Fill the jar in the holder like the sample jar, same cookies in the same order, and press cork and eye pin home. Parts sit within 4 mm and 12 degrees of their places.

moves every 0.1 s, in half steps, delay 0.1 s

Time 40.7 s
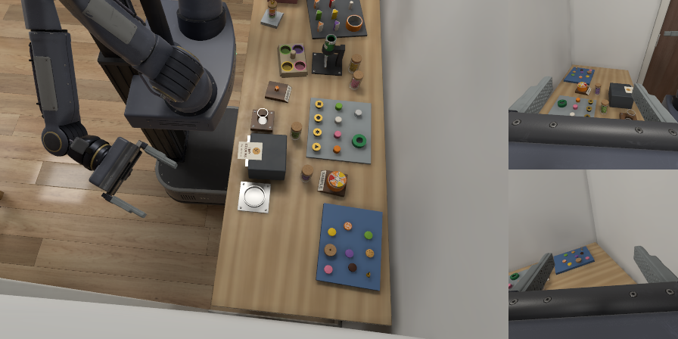C568 R448679308588514454453507412110e399620393 L545683449500507400400502500110e494621520

hold
E511500
E536500
E566500
E588500
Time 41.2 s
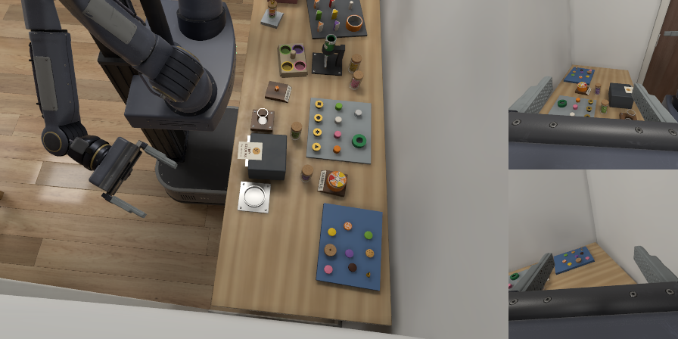C568 R448679308588514454453507412110e399620393 L545683449500507400400502500110e494621520

E588500
E567500
hold
hold
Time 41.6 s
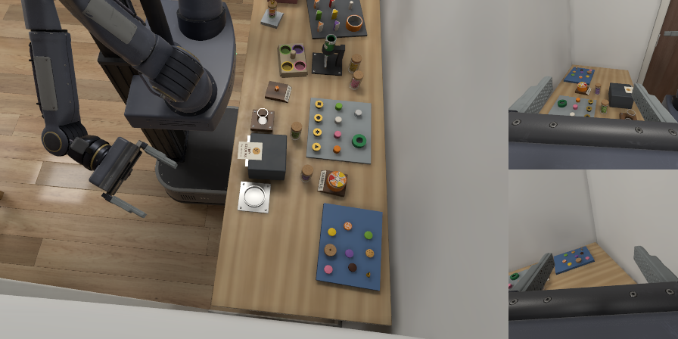C568 R448679308588514454453507412110e399620393 L545683449500507400400502500110e494621520

hold
hold
hold
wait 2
B496497500
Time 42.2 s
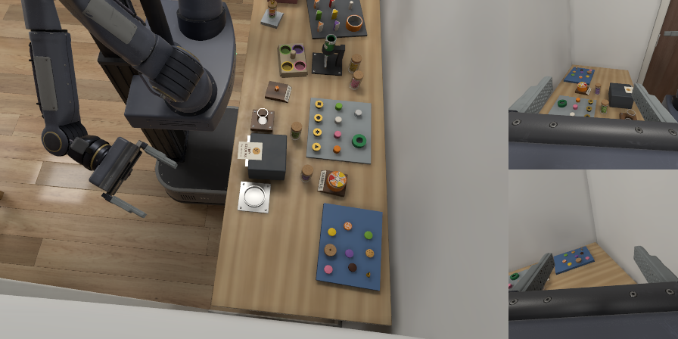C568 R448679308588514454453507412110e399620393 L545683449500507400400502500110e494621520

B486490500
B474481501
B462472501
R492502495 L492496495 B455467501
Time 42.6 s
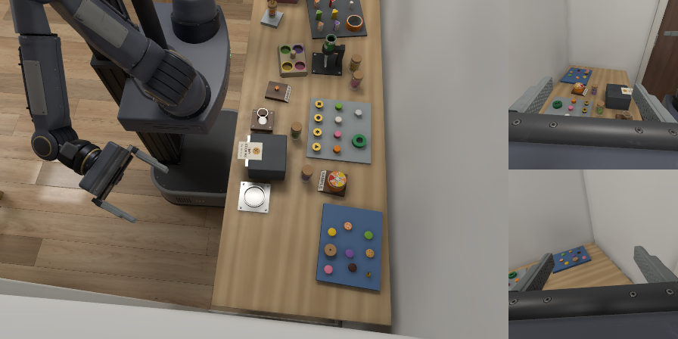C568 R439679302588514454453507412110e389620387 L536683443500507400400502500110e484621513

B451464500
B452465501
B457468501
B464474501
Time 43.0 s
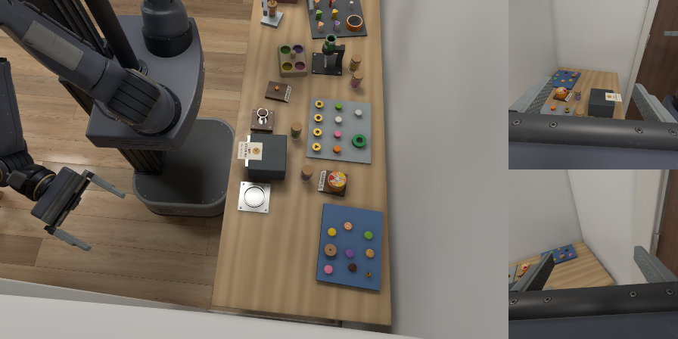C568 R418679288588514454453507412110e369620374 L515683429500507400400502500110e464621500

B474481500
B487491500
hold
hold
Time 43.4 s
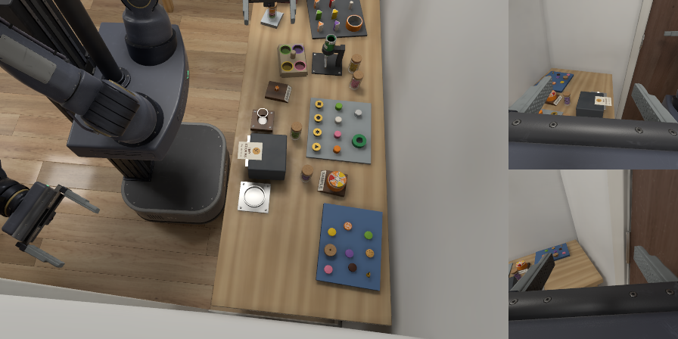C568 R411679283588514455453507412110e362619369 L507683425500507400400502500110e456621496

hold
hold
hold
hold
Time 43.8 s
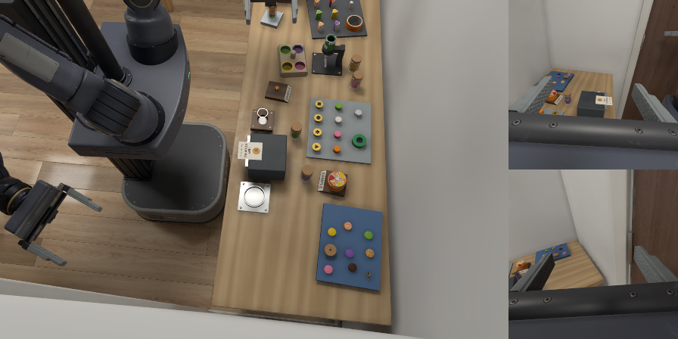C568 R411679283588514455453507412110e362620369 L508683425500507400400502500110e456621496

hold
R515506501501498504500
R533512503503496508495
R553520506504494511500
R569526507506492517489
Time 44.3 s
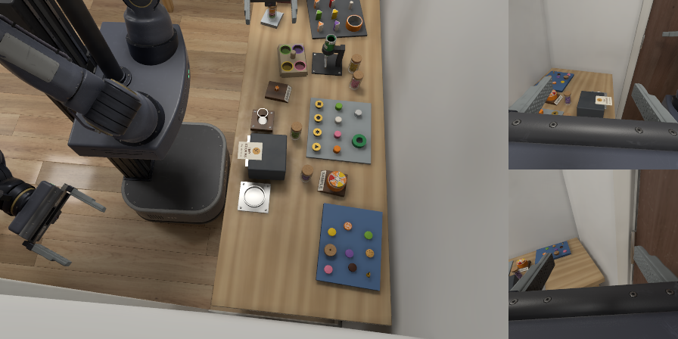C568 R415680284588517456454507411110e363619368 L508683425500507400400502500110e456621496

R586532507508488523500
R597538509512486526494
R602540510512486527500
R602540512512486532495
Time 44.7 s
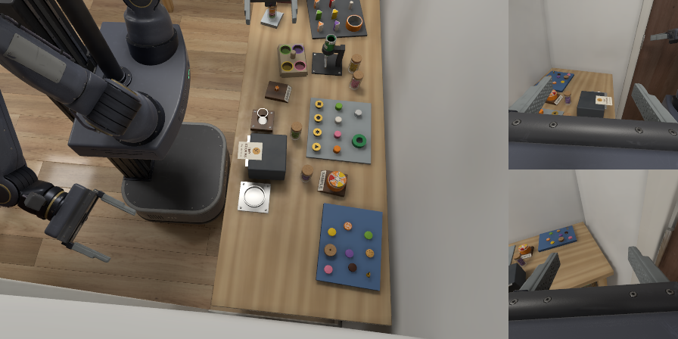C568 R435688286587535466462506408094e375612359 L508683425500507400400502500110e456621496

R600540510512486532500
R600540510512486532495
R602540510512486532500
R600538510510488533495
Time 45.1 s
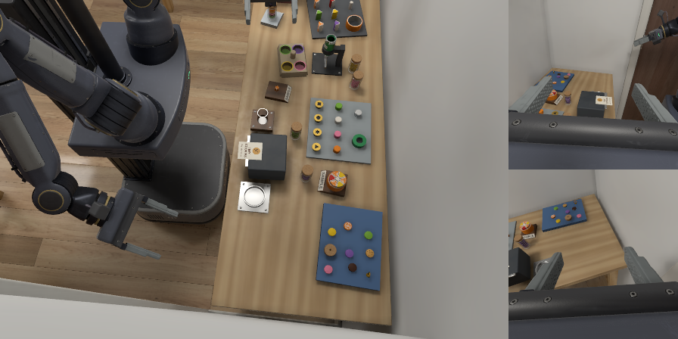C568 R456697288579557479470506405084e388608350 L508683425500507400400502500110e456621496

R600536510508488529500
R600534510507488525494
R597534509506488521500
R597534509505490519495
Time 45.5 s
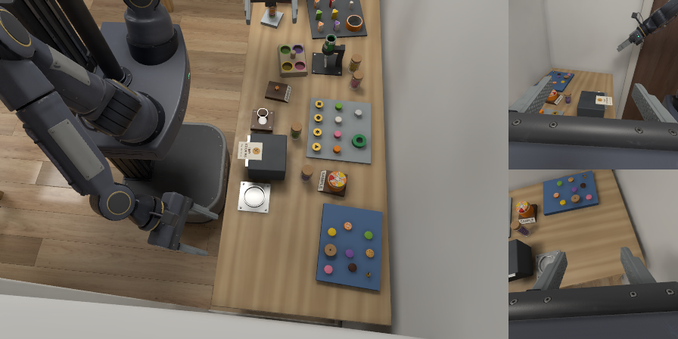C568 R478705290567574489478506403073e404609338 L508683425500507400400502500110e456621496

R599534508503490514500
R601532508502492510495
R601530508499492504500
R603530507498494501495
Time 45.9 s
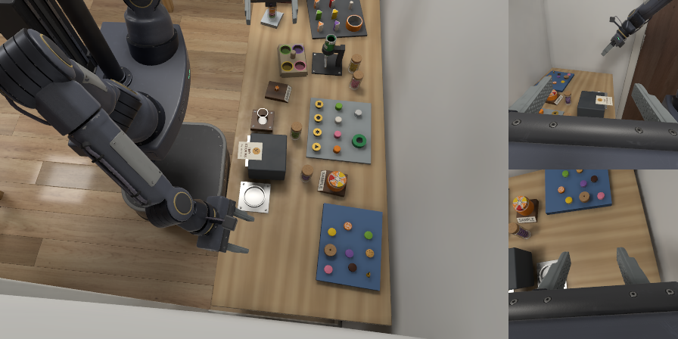C568 R499713291559580495484506402063e422613329 L508683425500507400400502500110e456621496

R602530505499494496500
R602528505497496492495
R604528505496496489500
R606528506493496486493
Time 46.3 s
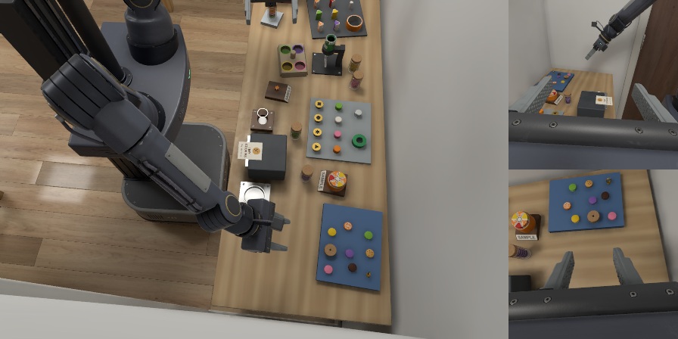C568 R521719293562579497488505401053e439620324 L508683425500507400400502500110e456621496

R604528505494496485500
R602528505494494485489
R601530503496490489500
R602534505497488491500
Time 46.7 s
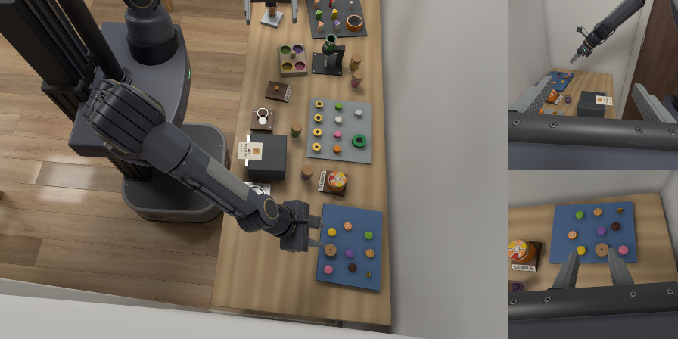C568 R544726294569572497493503400035e452632318 L508683425500507400400502500110e456621496

R602538505496492489500
R599542504496498482500
R587546500496502482500
R568546499496504484500
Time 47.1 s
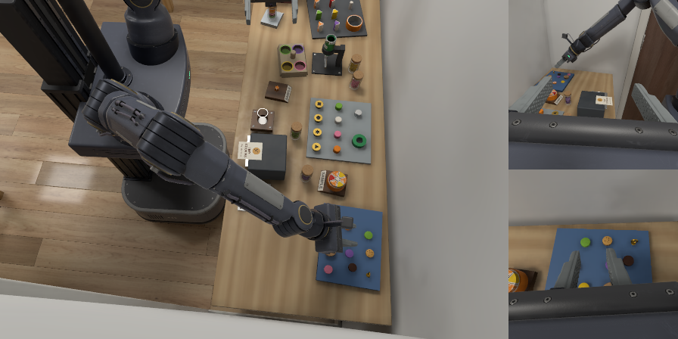C568 R563734295574567499498501400035e462644315 L508683425500507400400502500110e456621496

R542540499498502488500
R516526496499502492500
R502512495
hold
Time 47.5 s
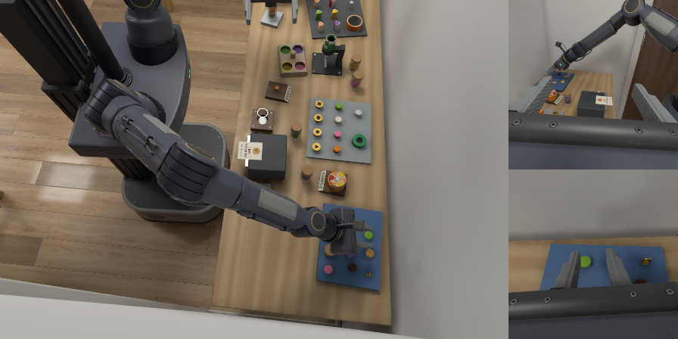C568 R573743295579561497496500400035e465659307 L508683425500507400400502500110e456621496

hold
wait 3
R496496501
hold
R496496501
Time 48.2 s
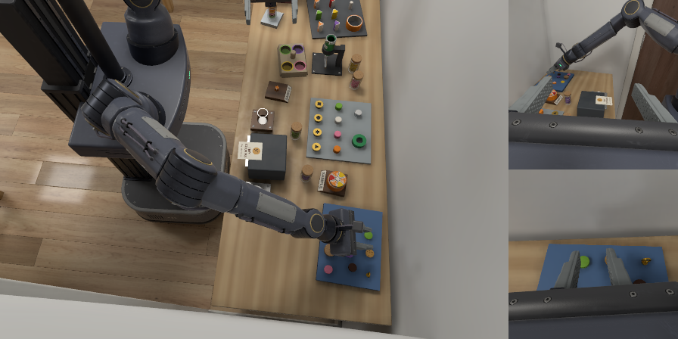C568 R573743295579561497496500400035e465659307 L508683425500507400400502500110e456621496

hold
hold
R502504506
R506512511
R513526519
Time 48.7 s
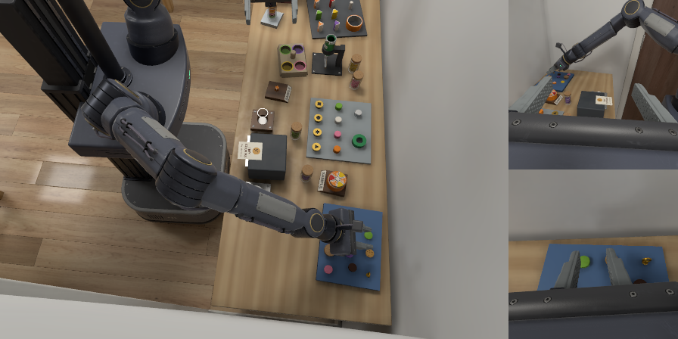C568 R574744296579561497496500400035e466660307 L508683425500507400400502500110e456621496

R519534523
R518536521
R512528515
R505522507
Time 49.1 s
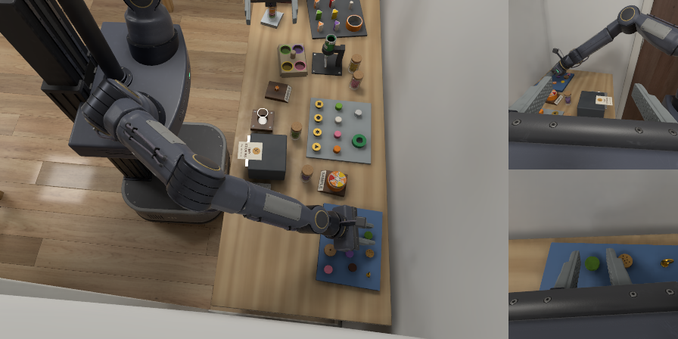C568 R578751300579561497496500400035e469668307 L508683425500507400400502500110e456621496

R499516503499500498500
R496510501
hold
hold
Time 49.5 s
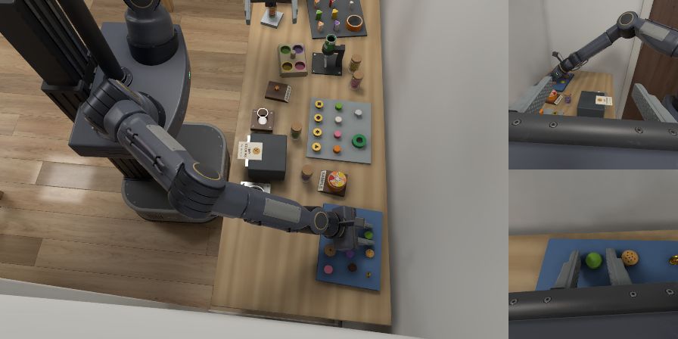C568 R578754300580560497496500400035e468671305 L508683425500507400400502500110e456621496

R498498501500500500484
hold
hold
hold
hold
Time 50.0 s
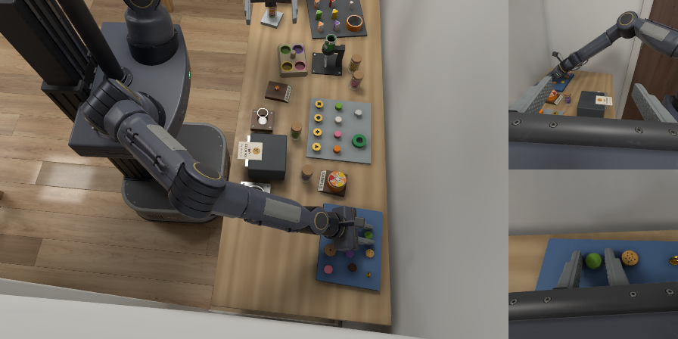C568 R578754300580560497496500400022e468671305 L508683425500507400400502500110e456621496

hold
hold
R498498501500500500497
hold
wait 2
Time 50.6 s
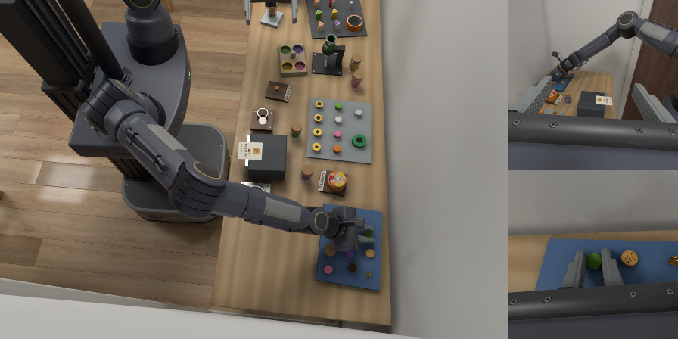C568 R578754300580560497496500400022e468671306 L508683425500507400400502500110e456621496

R499486503
R497470503
R497442503
R494422507
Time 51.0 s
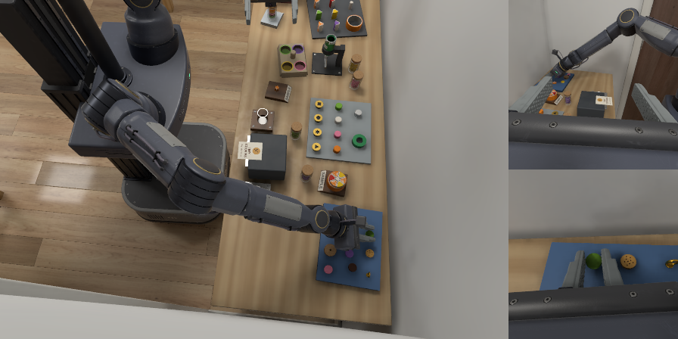C568 R578748300580560497496500400022e468665308 L508683425500507400400502500110e456621496

R483404519
R468408535
R452430554498502501500
R438454570
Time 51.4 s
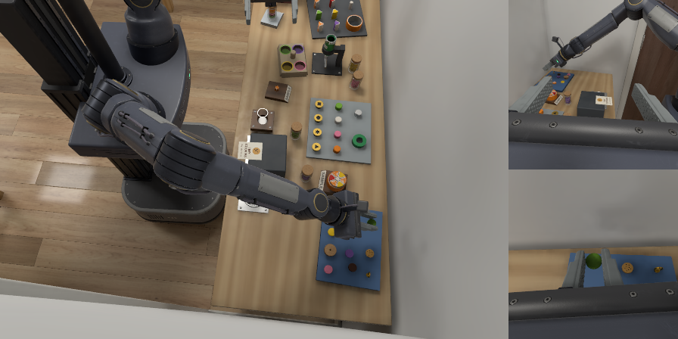C568 R572731307580560496495500400022e462648312 L508683425500507400400502500110e456621496

R430474581500502500500e437486455
R427486584500502500500e450496463
R427494586500502500500
R427498586500502500500
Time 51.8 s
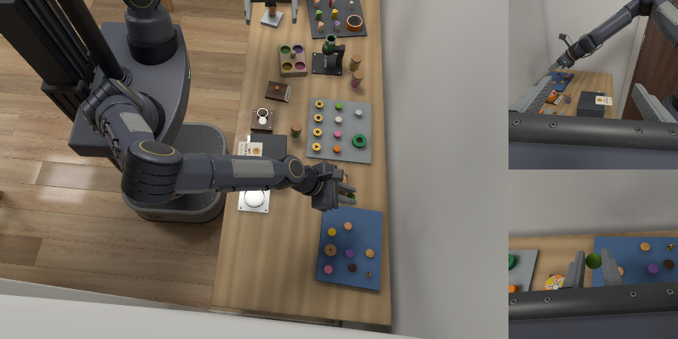C568 R557727324579560495494499400022e451646304 L508683425500507400400502500110e456621496

R425498587502502499500
R428500584500504500500
R427500584
R427500586500502500500
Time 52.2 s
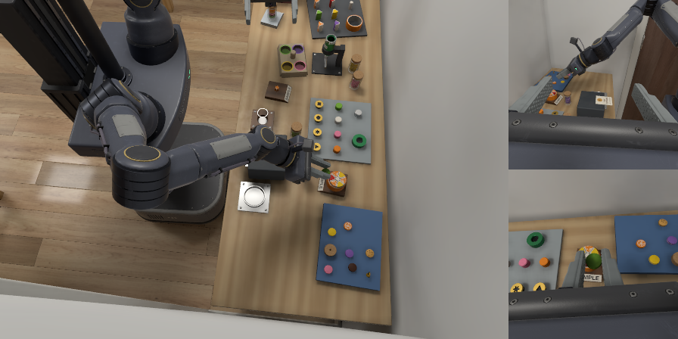C568 R544727339580560493492499400022e449646302 L508683425500507400400502500110e456621496

R427500584
R427500584502502499500
R427500584
R425500587500504500500
